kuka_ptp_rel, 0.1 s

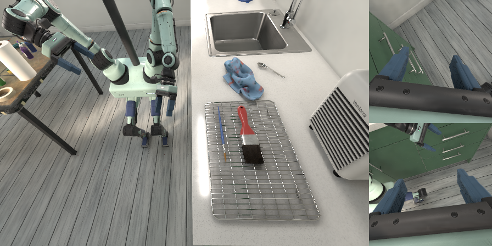R joints -22 -9 3 91 21 72 112, 279 -35 861, 11 74 -66, 99 -14 0, 94. L joints 34 -13 20 129 58 18 60, 351 247 636, 68 -21 -71, -59 -73 -35, 77. Torso joints 124. Camera 867 396 1222, -61 -7 -79, -2 100 -7

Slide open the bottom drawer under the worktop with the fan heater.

L: PTP_REL {A1 0.88, A2 4.39, A3 2.43, A4 -1.12, A5 2.55, A6 -4.97, A7 -2.31}
L: GRIP(69.8)
